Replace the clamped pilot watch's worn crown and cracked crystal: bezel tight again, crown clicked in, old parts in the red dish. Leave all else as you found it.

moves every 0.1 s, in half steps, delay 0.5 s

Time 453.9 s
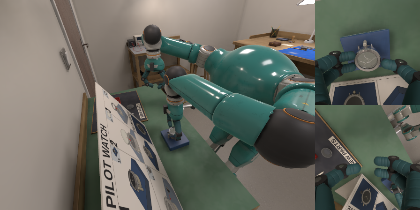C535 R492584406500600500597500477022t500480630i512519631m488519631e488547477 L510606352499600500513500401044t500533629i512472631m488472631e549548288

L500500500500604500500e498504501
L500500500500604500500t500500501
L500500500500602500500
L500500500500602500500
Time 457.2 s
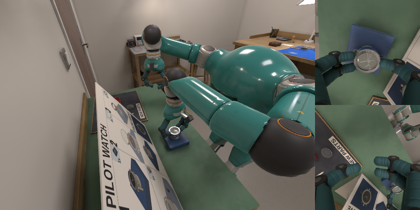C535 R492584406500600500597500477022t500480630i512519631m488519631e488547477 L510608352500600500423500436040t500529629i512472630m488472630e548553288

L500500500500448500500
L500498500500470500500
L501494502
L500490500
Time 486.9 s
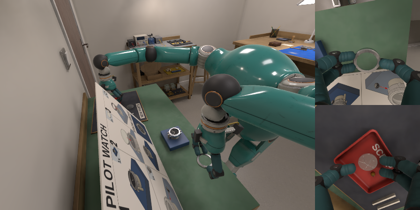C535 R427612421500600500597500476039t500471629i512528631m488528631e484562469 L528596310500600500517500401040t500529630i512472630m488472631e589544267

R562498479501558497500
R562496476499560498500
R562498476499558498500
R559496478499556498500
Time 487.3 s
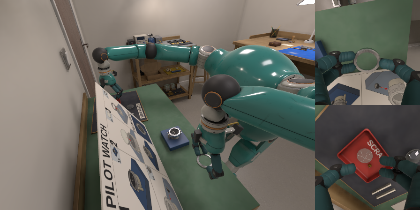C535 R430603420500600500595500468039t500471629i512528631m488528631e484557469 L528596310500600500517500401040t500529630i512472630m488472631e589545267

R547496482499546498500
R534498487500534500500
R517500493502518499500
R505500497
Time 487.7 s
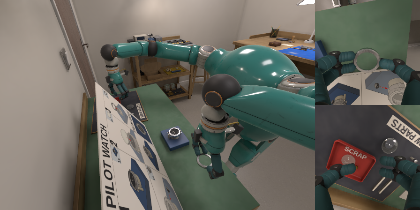C535 R443601415499600500574500432039t500471629i512528631m488528631e486556475 L528596310500600500517500401040t500529630i512472630m488472631e589544267

R500500500499500498500
hold
R500502500t500506500i500495499m500496500
R502518499t500507500m500495500
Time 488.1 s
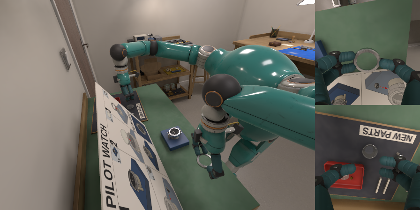C535 R453600412499600500547500412039t500471629i512528631m488528631e487555477 L528596310500600500517500401040t500529630i512472630m488472631e589544267

R502536499499500498500i500495500m500495500e501506506
R501546502i500495500m500495500e501514511
R501546502497500499500i500495500m500495500e500520509 Le500500500
R503540501t500501500
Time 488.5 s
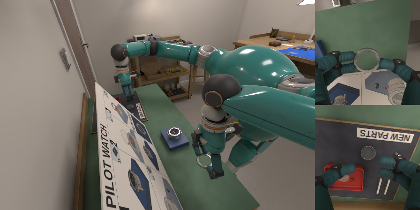C535 R454600411500600500545500410039t500471629i512528631m488528631e486555476 L528596310500600500517500401040t500529630i512472630m488472631e589544267

R499524498t500499500i500500501m500499500
R500522500t500500499i500498499m500498499
R500510500t500501500i500499500m500499500
R500506500t500502499i500498499m500498499
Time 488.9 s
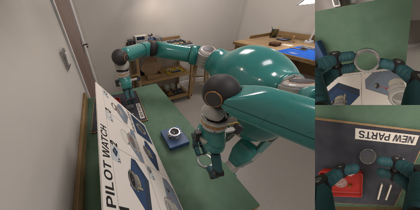C535 R454607411501600499545499410028t500478629i512523631m488523631e486557477 L528596310500600500517500401040t500529630i512472630m488472631e589545267

Rt500504499i500497499m500497499
Rt500501501i500500501m500501501
Ri500501501
Rt500494502i500507502m500507502
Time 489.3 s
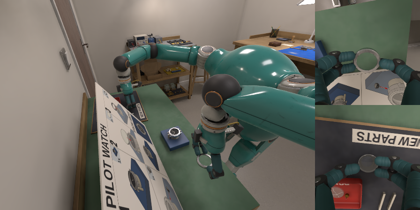C535 R454613411501600499545499411024t500478629i512520631m488519630e486560478 L528596310500600500517500401040t500529630i512472630m488472631e589544267

R500500500t500490502i500511501m500511501
Rt500489502i500511501m500511501
R500500500t500491502i500507500
Rt500499500i500501500m500501500
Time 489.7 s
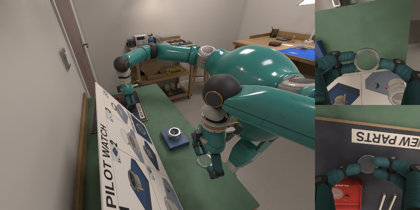C535 R454614411501600499545498411019t500481629i512517630m488517630e486560478 L528596310500600500517500401040t500529630i512472630m488472631e589544267

Rt500502499i500498500m500498500
R500500500
R500502500t500502499
R500504500
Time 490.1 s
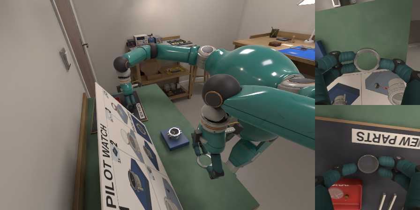C535 R454614411501600499545499410039t500472631i512527631m488527631e486560478 L528596310500600500517500401040t500529630i512472630m488472631e589544267

hold
R500502500
hold
hold
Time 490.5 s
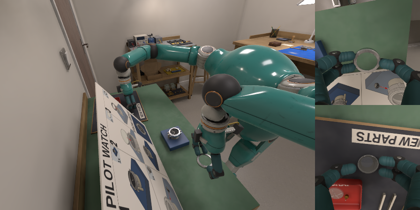C535 R454614411501600499545498411038t500472630i512527631m488527631e486560478 L528596310500600500517500401040t500529630i512472630m488472631e589544267

hold
Rt500504500i500495500m500494500
hold
Ri500494500
Rt500501500i500494500
Rt500500499i500498499m500498499
Rt500502498i500497498m500496498
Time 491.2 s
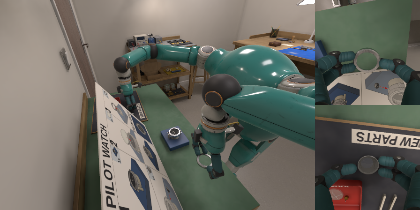C535 R454614411501600499545498411037t500473630i512526631m488526631e486561478 L528596310500600500517500401040t500529630i512472630m488472631e589544267

Rt500505497i500496497m500495497
hold
Rt500507498i500495498m500494498
hold
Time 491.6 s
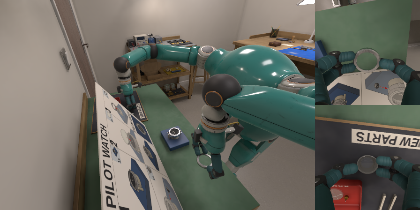C535 R454614411501600499545498411030t500475630i512522632m488522632e486561478 L528596310500600500517500401040t500529630i512472630m488472631e589544267

hold
Rt500507497
hold
hold
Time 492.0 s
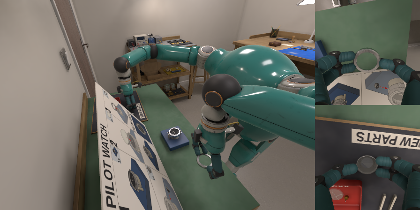C535 R454614411501600499545499411030t500474629i512522631m488521631e486561478 L528596310500600500517500401040t500529630i512472630m488472631e589544267

R500500500
R500498500
R500496500
R500494500
R500492500
R500490500
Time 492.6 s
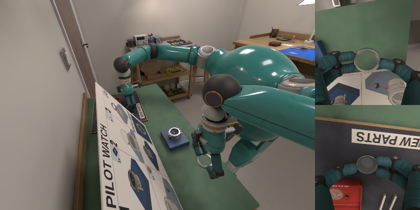C535 R454614411501600499545499411030t500475630i512522631m488522631e486561478 L528596310500600500517500401040t500529630i512472630m488472631e589544267

R500484500
R500476500
R500472500
R500472500
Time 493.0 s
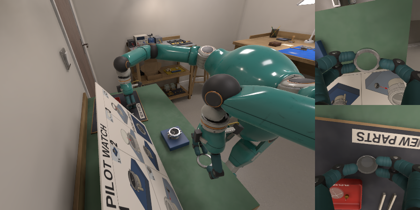C535 R454613411501600499545499411030t500475630i512522631m488521631e486560478 L528596310500600500517500401040t500529630i512472630m488472631e589544267

R500478500
hold
hold
hold
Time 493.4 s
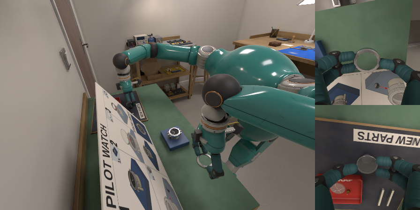C535 R454609411501600499545498410030t500475630i512522631m488521631e487559478 L528596310500600500517500401040t500529630i512472630m488472631e589544267

R513496490
R530490476
R549482461
R562478451e495482475
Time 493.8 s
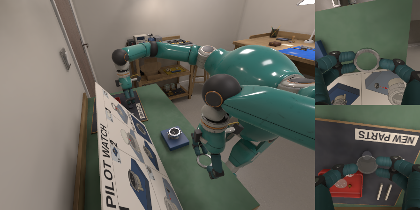C535 R454606411501600499545498410030t500475630i512522631m488521631e487557478 L528596310500600500517500401040t500529630i512472630m488472631e589544267

R568476445
R572476440
R573478438
R571482434
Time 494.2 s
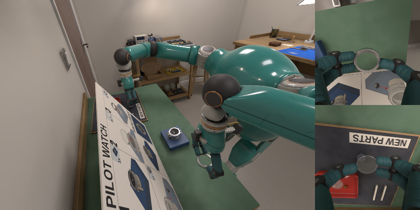C535 R459604408501600499545498410030t500475630i512522631m488521631e486557477 L528596310500600500517500401040t500529630i512472630m488472631e589544267

R569488431
R567492427
R564496427e499490427
R560500424e504490422
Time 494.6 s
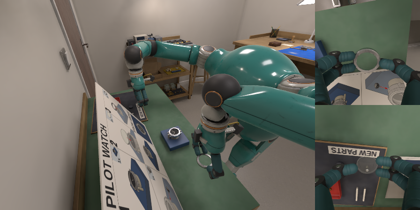C535 R474599396500600499545499410030t500475630i512522631m488521631e485554470 L528596310500600500517500401040t500529630i512472630m488472631e589545267

R561502421e508492417
R559504422
R556504429
R550502434
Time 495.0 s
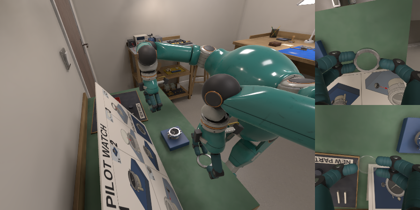C535 R488597380500600499545499411030t500475630i512522631m488521631e483552455 L528596310500600500517500401040t500529630i512472630m488472631e589545267

R538504450
R527502466
R513500483
hold
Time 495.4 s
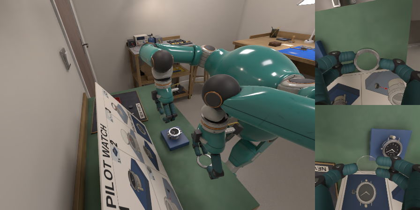C535 R501597363500600499545499410030t500475630i512522631m488521631e485551437 L528596310500600500517500401040t500529630i512472630m488472631e589545267

hold
hold
R500516500 Lt500491496
R500530500
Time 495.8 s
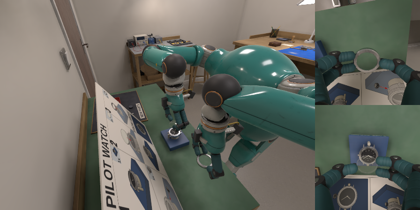C535 R509598354500600499545499410030t500475630i512522631m488521631e489551425 L528596310500600500517500401040t500529630i512472630m488472631e589545267

R500532500
R500526500
R503520501
R500516500e500500500
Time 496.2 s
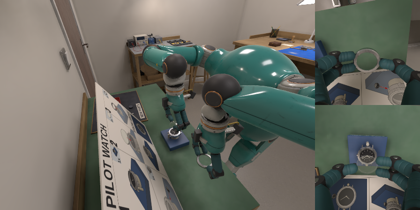C535 R509598353500600499545499410030t500475630i512522631m488521631e489551425 L528596310500600500517500401040t500529630i512472630m488472631e589545267

R500510500
R500506500
R500506500
R500504500
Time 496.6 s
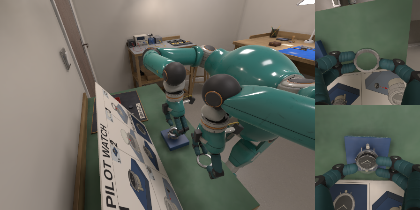C535 R509604354500600499545499410030t500475630i512522631m488521631e488554425 L528596310500600500517500401040t500528629i512472630m488472631e589545267

R500502500
hold
hold
Rt500503499i500497499m500497499
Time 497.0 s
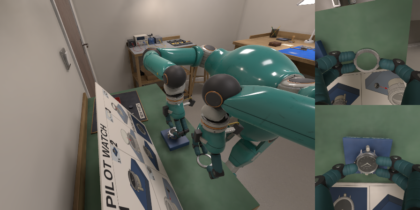C535 R509607354500600499545499410030t500475630i512522631m488521631e488554425 L528596310500600500517500401040t500528629i512472630m488472631e589544267

Rt500500501i500499500m500499500
Rt500498500i500502500m500502500
Rt500497500i500503500m500503500
Rt500495500i500505500m500505500
Rt500495500i500505500m500507500
Rt500498500i500504500
hold
Rt500501500m500501500
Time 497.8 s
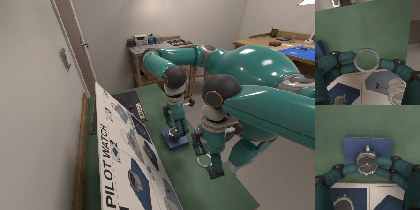C535 R509607353500600499545499410030t500475630i512522631m488522631e488555425 L528596310500600500517500401040t500528629i512472630m488472631e589544267

Rm500499499
hold
R500498500
R500494500
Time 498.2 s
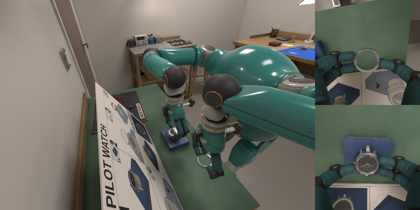C535 R509607354500600499545499410041t500470629i512527631m488528631e488555425 L528596310500600500517500401040t500528629i512472630m488472631e589544267

R500488500
R500480500
R500470500
R500468500
R500470500
R500480500
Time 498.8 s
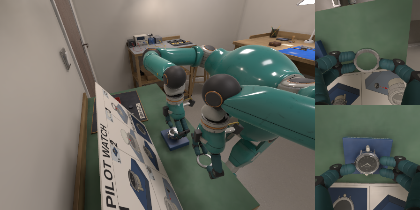C535 R509606354500600499545499410040t500471629i512528631m488528630e488555425 L528596310500600500517500401040t500528629i512472630m488472631e589544267

R500492500
hold
R500500500
hold
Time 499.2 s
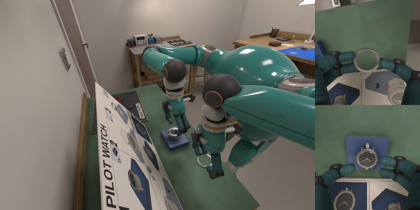C535 R509601354500600499545499410040t500471629i512528631m488528630e489552425 L528596310500600500517500401040t500528629i512472630m488472631e589544267

R497494506
R490486519
R485474538
R477464557
R471460570
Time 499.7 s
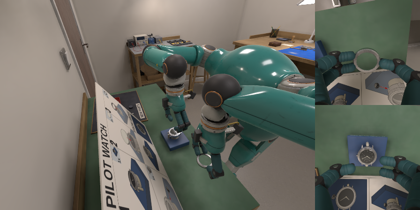C535 R509598354500600499545499410040t500471629i512528631m488528630e489550425 L528596310500600500517500401040t500528629i512472630m488472631e589544267

R469464578e488484576
R465474584e493484585 L496500509
R465482587 L491500524
R466486589 L483502542
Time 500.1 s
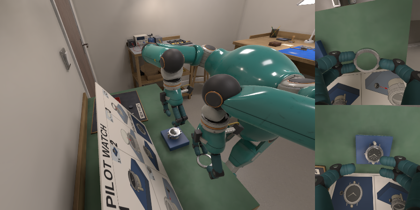C535 R507594359500600498545499410040t500471629i512528631m488528630e488549429 L528596310500600500517500401040t500528629i512472630m488472631e589544267

R463484588 L473500562
R465490587 L468502576e424496528
R468490581 L464502583e420494534
R473492566 L465502584e420494541
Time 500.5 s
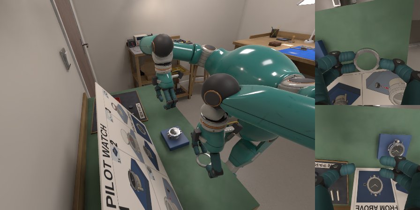C535 R500587377500600498545498410040t500471629i512528631m488528630e485546446 L527596311500600500517500401040t500528629i512472630m488472631e588544267

R481494548 L466504586e419496548
R488496528 L465502584
L468504576
L474504563
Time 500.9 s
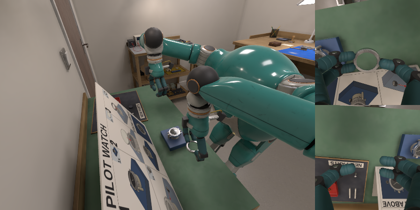C535 R492584396500600498545498410040t500471629i512528631m488528630e486546466 L521596325500600500517500401040t500528629i512472630m488472631e576545271

L482500545
R500498500 L488500528
hold
hold
